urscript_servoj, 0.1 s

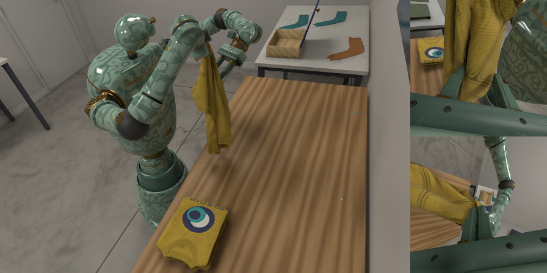R joints 116 29 -60 86 -69 96 -167, 403 -10 560, -24 81 -53, -44 40 80, 3. L joints 122 41 -101 95 -40 87 79, 412 60 411, -44 -75 -50, -86 51 -1, 49. Torso joints 307. Base. Camera 823 -807 947, -38 64 -66, 91 40 -13
servoj([2.0215, 0.5029, -1.0436, 1.4982, -1.2098, 1.6672, -2.9234]) # right
rq_move(249) # right
servoj([2.1369, 0.7180, -1.7548, 1.6498, -0.6972, 1.5217, 1.3742]) # left
rq_move(140) # left
set_torso([0.307])
set_base([0.000, 0.000, 0.0000])

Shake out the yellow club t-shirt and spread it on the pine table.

rq_move(245) # right
set_base([0.000, 0.000, 0.0002])
